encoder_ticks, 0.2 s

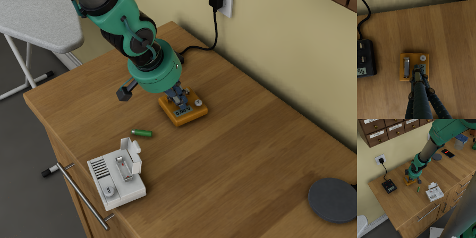R joints -47 8 33 112 2 4 -35, 471 467 37, 28 29 -92, 95 -21 22, 2. Torso joints 147. Camera 567 -267 791, -9 67 -74, 99 11 -3
1518,2135,2419,3327,2065,2088,1654,2,147

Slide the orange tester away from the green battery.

1519,2144,2421,3317,2072,2088,1646,0,147
